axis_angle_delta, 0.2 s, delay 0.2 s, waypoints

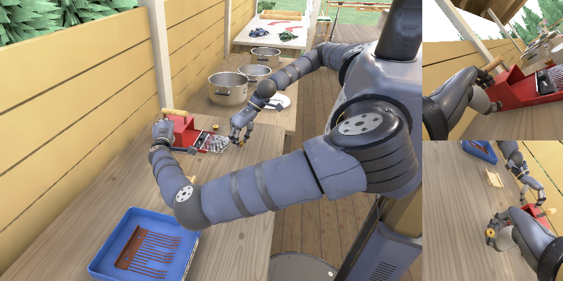R 403 -175 41, 2 2 -100, 59 81 3, 19, tips 15 29 124, 24 63 126, 6 63 125, -10 40 61, -21 40 55. L 656 -69 67, 35 -63 -69, -33 61 -72, 48, tips 15 -15 124, 21 -78 126, 4 -78 125, -13 -79 122, -28 -81 110. Base. Camera 157 630 628, 35 -74 -57, -91 -42 0

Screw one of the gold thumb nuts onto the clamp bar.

right position: 2.1 0.0 1.5; rotation: 0.04 0.08 1.00 5.5; gripper: 0.4; thumb: 0.1 1.0 -0.3; index: -0.1 -0.5 -0.1; middle: 0.0 -0.4 -0.2; ring: 0.0 0.0 -0.2; little: 0.0 0.0 -0.1
left position: 0.1 0.1 -1.7; rotation: 0.69 0.69 0.20 2.2; gripper: 3.3; thumb: 0.0 0.0 0.0; index: 0.0 0.1 0.0; middle: 0.1 1.8 -0.4; ring: 0.0 0.0 0.0; little: 0.0 0.0 0.0
base: 0.0 0.0 0.0
